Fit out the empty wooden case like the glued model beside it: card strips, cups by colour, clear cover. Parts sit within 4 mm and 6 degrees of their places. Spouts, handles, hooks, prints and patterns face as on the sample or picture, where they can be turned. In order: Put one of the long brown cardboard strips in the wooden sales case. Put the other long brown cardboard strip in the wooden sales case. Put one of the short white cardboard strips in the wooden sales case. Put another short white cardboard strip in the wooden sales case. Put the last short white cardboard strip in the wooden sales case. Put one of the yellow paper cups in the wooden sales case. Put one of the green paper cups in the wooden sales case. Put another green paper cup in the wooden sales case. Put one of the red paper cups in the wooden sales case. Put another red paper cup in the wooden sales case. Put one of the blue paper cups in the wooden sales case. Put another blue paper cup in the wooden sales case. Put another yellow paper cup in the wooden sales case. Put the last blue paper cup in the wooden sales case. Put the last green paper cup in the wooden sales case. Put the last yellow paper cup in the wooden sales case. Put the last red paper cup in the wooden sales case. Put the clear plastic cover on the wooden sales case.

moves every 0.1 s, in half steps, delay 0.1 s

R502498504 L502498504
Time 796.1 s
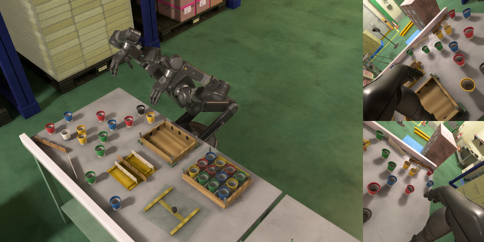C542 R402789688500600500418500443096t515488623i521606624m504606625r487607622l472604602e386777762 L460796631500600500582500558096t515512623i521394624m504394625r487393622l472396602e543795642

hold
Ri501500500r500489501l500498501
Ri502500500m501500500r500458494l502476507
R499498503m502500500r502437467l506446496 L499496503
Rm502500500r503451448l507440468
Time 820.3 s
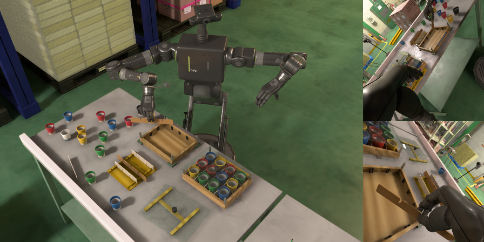C542 R447821615499600493490493401000t515541624i523555625m506555625r490543556l478542551e389790693 L601788605501600500596500529096t515512623i521394624m504394625r487393622l472396602e653772675

Ri499495498 B523566439
B524567438
B524568437
B523568437
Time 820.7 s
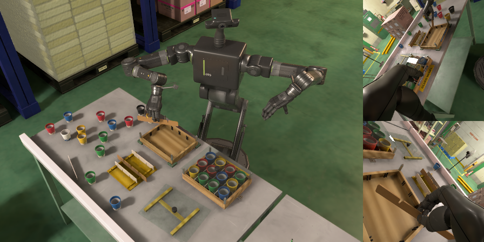C542 R456820614498600493473493404000t515541624i523555625m506555625r490543556l478542551e411790700 L606788577500600500599500512096t515512623i521394624m504394625r487393622l472396602e669772638

B523568437
B523568438
B523565441
B521562443
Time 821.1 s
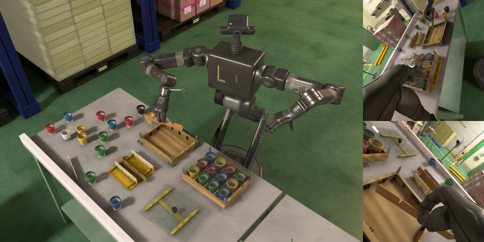C542 R464820611497600494457493410000t515541624i523555625m506555625r490543556l478542551e435790704 L605788548500600500600500494096t515512623i521394624m504394625r487393622l472396602e677772597

B520559446
B518555449
B517550454
B515545458
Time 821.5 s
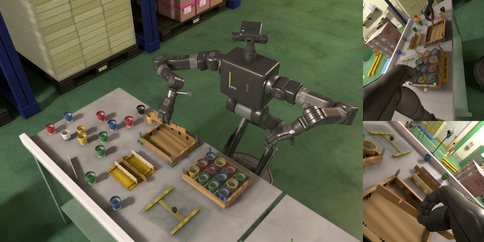C542 R469821608496600494445493417000t515541624i523555625m506555625r490543556l478542551e457790704 L601788527500600500598500481096t515512623i521394624m504394625r487393622l472396602e679772561

B513540464
B511535469
B508528475
B506521481
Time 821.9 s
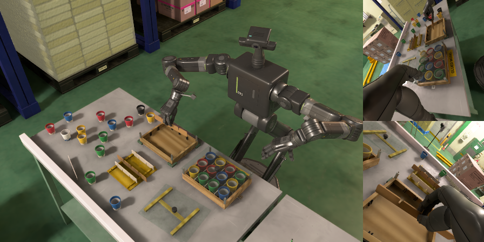C542 R473821604495600495436493424000t515541624i523555625m506555625r490543556l478542551e471790702 L595788508500600500595500470096t515512623i521394624m504394625r487393622l472396602e677771535

B504513487
B502507493
hold
hold
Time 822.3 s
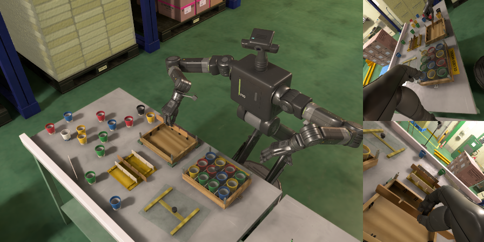C542 R474821604495600495433493426000t515541624i523555625m506555625r490543556l478542551e477790701 L592788504500600500594500467096t515512623i521394624m504394625r487393622l472396602e675771526

hold
hold
hold
hold
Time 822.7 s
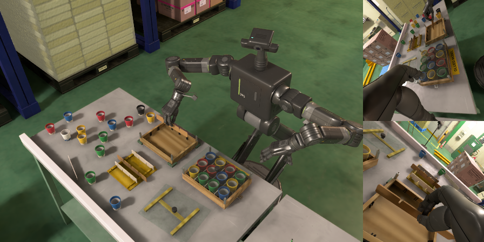C542 R474821604495600495433493426000t515541624i523555625m506555625r490543556l478542551e477790701 L593788504500600500594500467096t515512623i521394624m504394625r487393622l472396602e675772526

hold
R499520503
R500540504500502500500
R498560505502502499500
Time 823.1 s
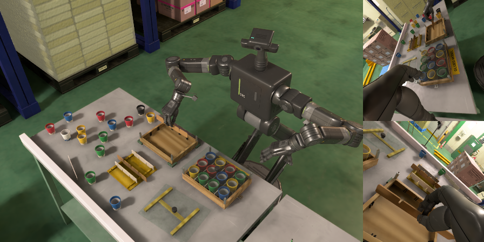C542 R474823604495600495433493426000t515541624i523555625m506555625r490543556l478542551e477790701 L593788504500600500594500467096t515512623i521394624m504394625r487393622l472396602e675772526

R498562505502502499500
R498560505502502499500
R498548505
R499528503
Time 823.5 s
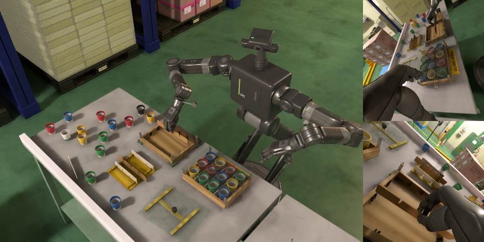C542 R474834605496600496432494427000t515541624i523555625m506555625r490543556l478542551e478795702 L593788504500600500594500467096t515512623i521394624m504394625r487393622l472396602e675772526

hold
hold
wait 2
R498500501
R498502501
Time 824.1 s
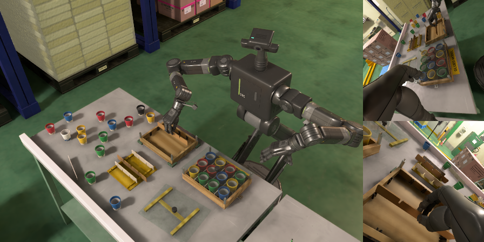C542 R474836605496600496432494427000t515541624i523555625m506555625r490543556l478542551e479796703 L593788504500600500594500467096t515512623i521394624m504394625r487393622l472396602e675772526

R498506501
R498510501
R498512501
R498512501
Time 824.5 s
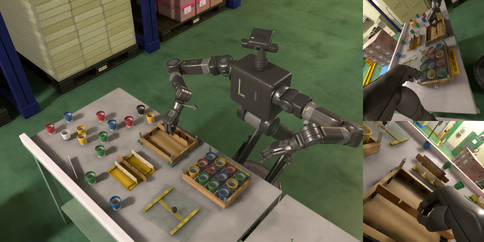C542 R474838605496600496432494427000t515541624i523555625m506555625r490543556l478542551e479796703 L593788504500600500594500467096t515512623i521394624m504394625r487393622l472396602e675772526

R500512500
R500512500
R501512502
R499512503
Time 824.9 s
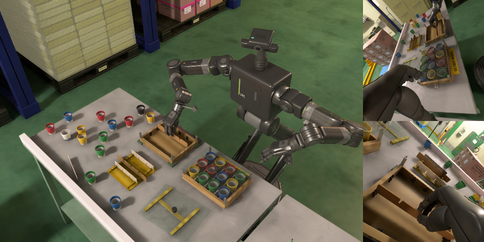C542 R474840605496600496432494427000t515541624i523555625m506554625r490543556l478542551e479798703 L593788504500600500594500467096t515512623i521394624m504394625r487393622l472396602e675772526

R499512503
R498512501
R500512500
R500512500
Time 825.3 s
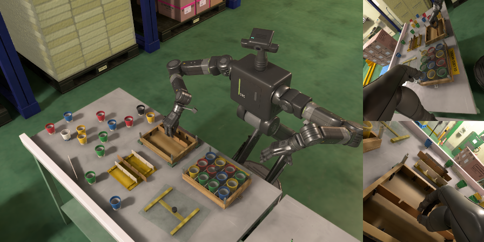C542 R474843605495600496432494427000t515541624i523555625m506554625r490543556l478542551e479798703 L593788504500600500594500467096t515512623i521394624m504394625r487393622l472396602e675772526

R499512503
R498512501
hold
hold
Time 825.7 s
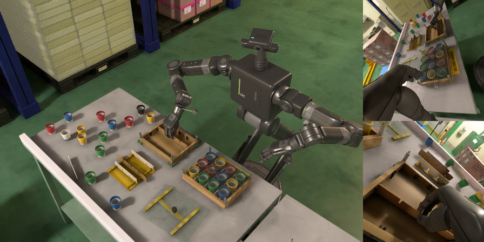C542 R474845605496600496432494427000t515541624i523555625m506554625r490543556l478542551e480799703 L593788504500600500594500467096t515512623i521394624m504394625r487393622l472396602e675772526

hold
Rt501504499i500498500m500498500
Rt500499500i500499500m500499500
Ri500501500m500501500
R499500503t500499500i500502500m500502500
Rt500499500i500503500m500503500
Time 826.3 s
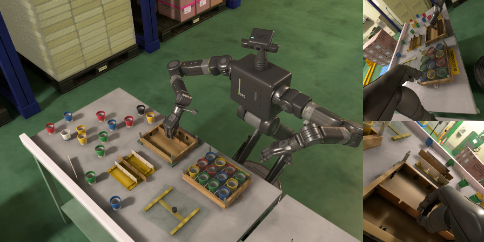C542 R474845605496600496432494427001t515539624i524555625m506555625r490543556l478542551e480800703 L593788504500600500594500467096t515512623i521394624m504394625r487393622l472396602e675772526

Rt500497500i500503500m500503500
Rt500495500i500504500m500504500r500498504l501498502
Rt500495500r500499503l500499503
Rr500498507l501498505
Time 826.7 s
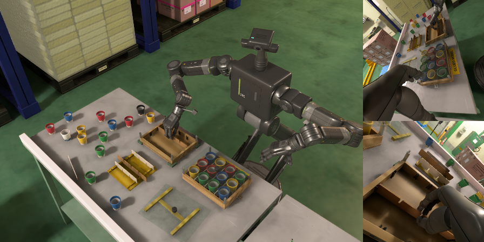C542 R474845605496600496432494427008t515536624i524559625m506559625r490543557l478542551e480800703 L593788504500600500594500467096t515512623i521394624m504394625r487393622l472396602e675772526

Rr500499504l500499504
Rr500500504
R500496500r500500502l500500502
R500484500r500500502
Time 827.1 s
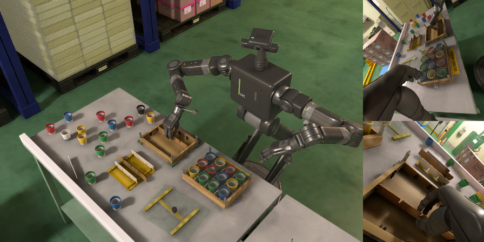C542 R474845605496600496432494427013t514533624i524561625m506560625r490541563l478540556e480800703 L593788504500600500594500467096t515512623i521394624m504394625r487393622l472396602e675772526

R497464499r500500502l500500502
R482450484r500500502e487478482
R455446459500502500500r500499501
R430454431l501499501
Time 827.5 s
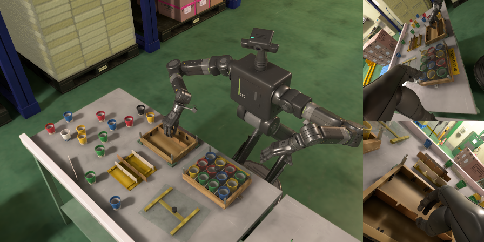C542 R474841604496600496432494427013t515533624i524561625m506560625r490541565l478540558e479798702 L593788504500600500594500467096t515512623i521394624m504394625r487393622l472396602e675772526

R416468415498502501500
R412480410
R410488411496502502500
R410492411e492496409
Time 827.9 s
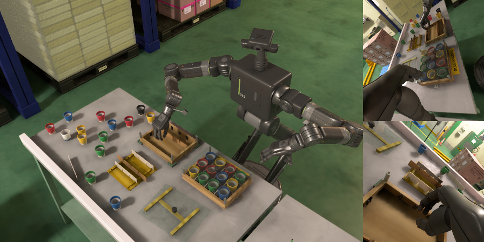C542 R459834590495600496431494428013t515533624i524561625m506560625r490540566l479539560e475797688 L593788504500600500594500467096t515512623i521394624m504394625r487393622l472396602e675772526

R410496411497502503500e495492406
R410498411
R410502411497502503500
R411504413
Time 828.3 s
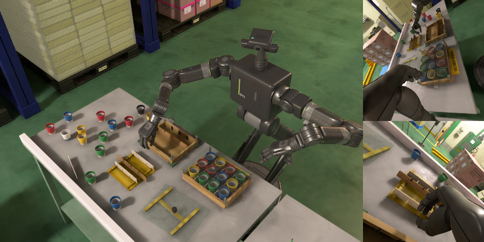C542 R443833573495600495430493429013t515533624i524561625m506560625r490540566l479539560e474796671 L592788504500600500594500467096t515512623i521394624m504394625r487393622l472396602e675772526

R412508415495502504500
R423514425
R440520444
R463520466
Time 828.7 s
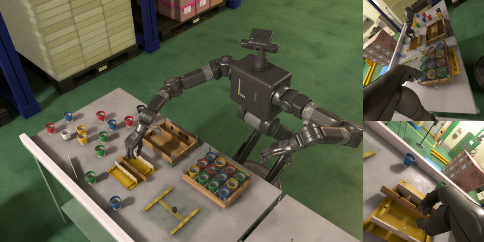C542 R426834556494600494430491429013t515533624i524561625m506560625r490540566l479539560e478794649 L592788504500600500594500467096t515512623i521394624m504394625r487393622l472396602e675772526

R481514487
hold
hold
hold
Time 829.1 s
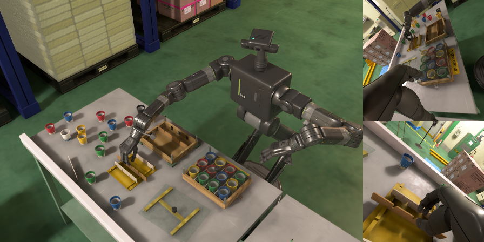C542 R422837552493600493430490429013t515533624i524561625m506560625r490540566l479539560e481793641 L592788504500600500594500467096t515512623i521394624m504394625r487393622l472396602e675772526

R501498502
hold
hold
R503496503
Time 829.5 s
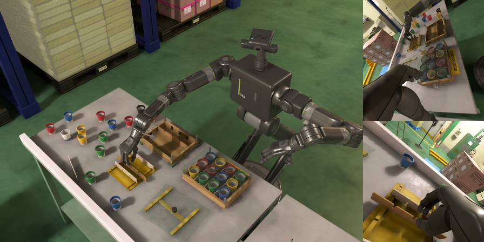C542 R422837552493600493430490429013t515533624i524561625m506560625r490540566l479539560e481793641 L592788504500600500594500467096t515512623i521394624m504394625r487393622l472396602e675772526

hold
hold
hold
R500514500498500501500
R499528498
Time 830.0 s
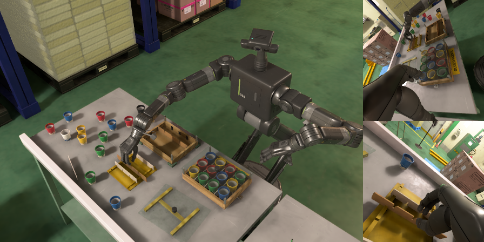C542 R422837552493600493430490429013t515533624i524561625m506560625r490540566l479539560e481793641 L592788504500600500594500467096t515512623i521394624m504394625r487393622l472396602e675772526

R500538500498498501500
R499532503t500503500i500497500m500497500
R500526504t500505500i500495500m500495500
R499520503t500505500i500495500m500495500
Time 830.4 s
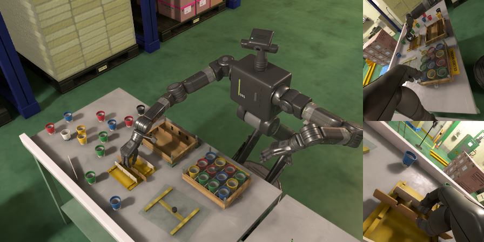C542 R422843551493599492430489429012t515534624i524560625m506560625r490540566l479539560e482796640 L592788504500600500594500467096t515512623i521394624m504394625r487393622l472396602e675772526

R501510502t500505500i500495500m500495500
Rt500505500i500495500m500495500
Rt500503500i500495500m500495500
Rt501504498i499498499m500498498l500500499
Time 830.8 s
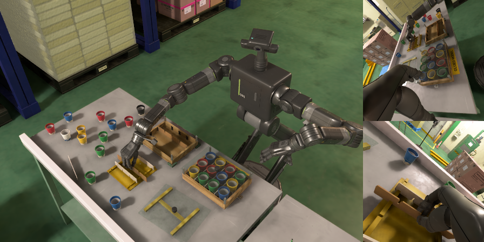C542 R422846551492599492431489429000t514539625i524554626m506554626r490540566l479539560e483797640 L592788504500600500594500467096t515512623i521394624m504394625r487393622l472396602e675772526

Rt501509496i499497498m500497497r500500497l500500498
R501496502l501500497
R501474502t501510497i499496498m499496498r500500497
R501452502t501509497m499495498r500500497l501501497e492474506
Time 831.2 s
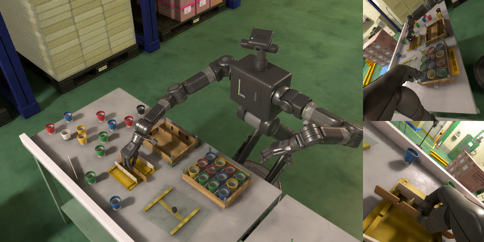C542 R422846551493599492431489429000t515540624i524554625m507554625r490540564l479539558e483797640 L592788504500600500594500467096t515512623i521394624m504394625r487393622l472396602e675772526

R499436503r500500497
R500440504r500500497l500500498
R500460504r500500497l500500498
hold
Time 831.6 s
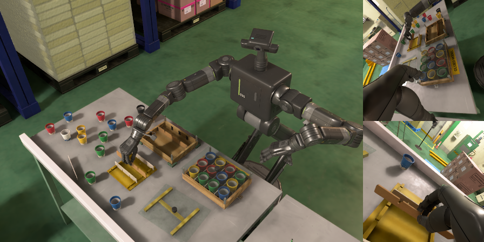C542 R422836551492599492430489429000t515540624i524554625m506554625r491540560l479540555e481793641 L592788504500600500594500467096t515512623i521394624m504394625r487393622l472396602e675772526

hold
Rr499501498l500501498
hold
R506488508
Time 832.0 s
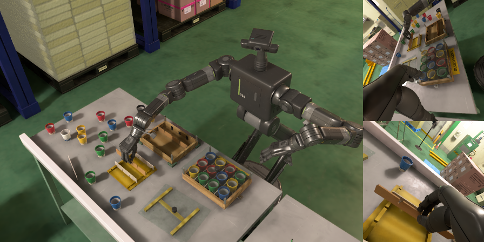C542 R422835551493599492430489429000t515540624i524554625m506554625r490540557l479540552e481792641 L592788504500600500594500467096t515512623i521394624m504394625r487393622l472396602e675772526

R516472517r500502499l500501499
R534460537
R556458562502500499500
R574464583
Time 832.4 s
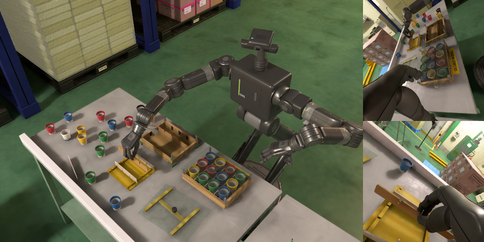C542 R426830555492599492431489429000t515540624i524554625m506554625r490542556l478541551e478792646 L592788504500600500594500467096t515512623i521394624m504394625r487393622l472396602e675772526

R585470591e475502612
R587476592501498497500e483500608
R589482592503498497500e490496601
R589492592
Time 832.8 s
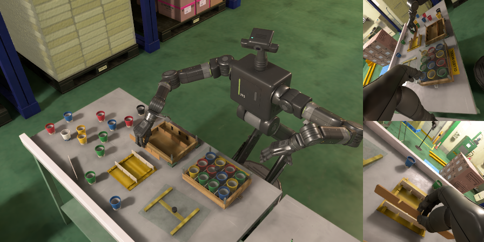C542 R441824571492599492431489429000t515540624i524554625m506553625r490542556l478541551e474792667 L592788504500600500594500467096t515512623i521394624m504394625r487393622l472396602e675772526

R587500592503500497500
R584518590503500497500
R575544580
R558560562503498497500
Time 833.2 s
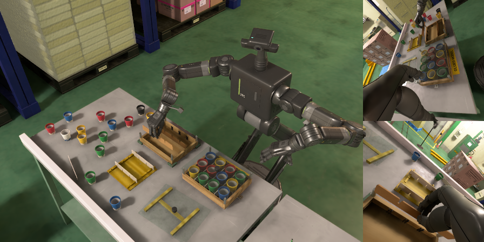C542 R457826587493600494431491428000t515540624i524554625m506553625r490542556l478541551e474793684 L593788504500600500594500467096t515512623i521394624m504394625r487393622l472396602e675772526

R534564537
R514548516
R502526505501500497500
hold
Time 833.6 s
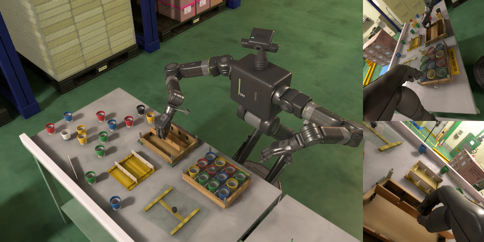C542 R463836594494600494431492428000t515540624i524554625m506553625r490542556l478541551e476798693 L593788504500600500594500467096t515512623i521394624m504394625r487393622l472396602e675772526

hold
hold
hold
hold
R498500501
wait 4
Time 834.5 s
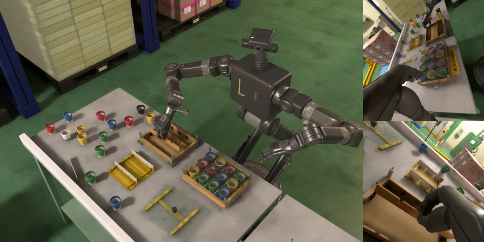C542 R463836594495600495431493428000t515540624i524554625m506553625r490542556l478541551e476798693 L593788504500600500594500467096t515512623i521394624m504394625r487393622l472396602e675772526

R499500503502500499500
R499502503
R500506500
R500508500
R501510502
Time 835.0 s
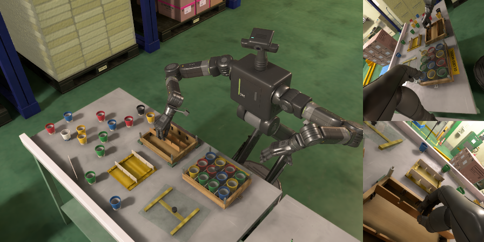C542 R463837594495600496431494428000t515540624i524554625m506553625r490542556l478541551e476798693 L593788504500600500594500467096t515512623i521394624m504394625r487393622l472396602e675772526

R499510503
R499510503
R498510501t500508498r500501500
R501510502e499498498
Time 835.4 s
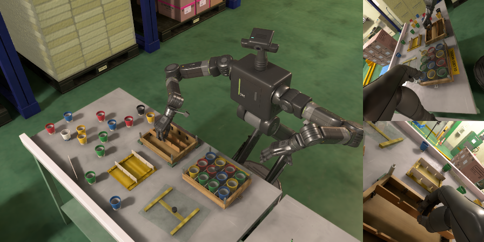C542 R463839594495600496431494428000t515540624i524554625m506553625r490542556l478541551e477799693 L593788504500600500594500467096t515512623i521394624m504394625r487393622l472396602e675772526

R501510502
R499510503
R498510501
R498510501
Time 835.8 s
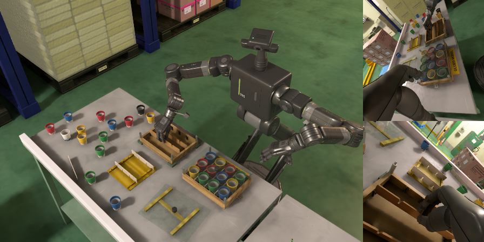C542 R463842594495600496431494428000t514540624i524554625m506553625r490543556l478541551e477799693 L593788504500600500594500467096t515512623i521394624m504394625r487393622l472396602e675772526

R500510500
R501510502
R501512502
R499512503
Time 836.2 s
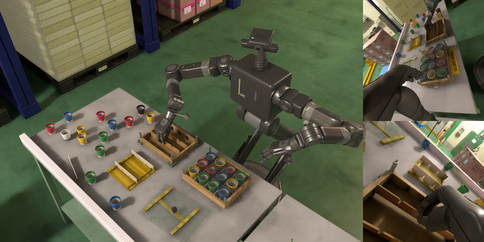C542 R463844594495600496431494428000t514540624i524554625m506553625r490543556l478541551e477800693 L593788504500600500594500467096t515512623i521394624m504394625r487393622l472396602e675772526

R499510503
R499506503
hold
hold
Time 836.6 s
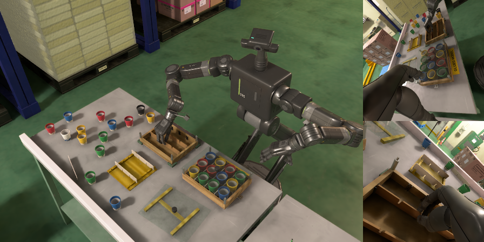C542 R463845594495600495431493428000t514540624i524554625m506553625r490543556l478541551e477801693 L593788504500600500594500467096t515512623i521394624m504394625r487393622l472396602e675772526

Rt500504499i500498500m500498499
R498500501t501500500i500499500m500499500
Rt500499500i500501500m500501500
Rt500498500i500502500m500502500
Rt500498500i500503500m500503500
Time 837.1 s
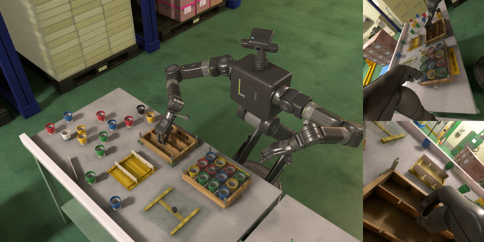C542 R463845594495600496431494428001t514538625i524554626m506554625r490543556l478541551e477801693 L593788504500600500594500467096t515512623i521394624m504394625r487393622l472396602e675772526

Rt500497500i500503500m500503500
Rt500495500i500505500m500505500r500498503l500500502
Rr500497504l500499503
Rr500497504l501498506
